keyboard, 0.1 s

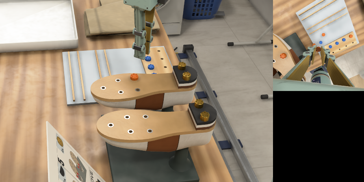R 51 706 1098, 0 100 3, 43 -2 90, 19. Base. Camera 1737, 3 62 79, 100 -5 0

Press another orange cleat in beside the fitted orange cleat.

> a10 r10 s22 q1 x10
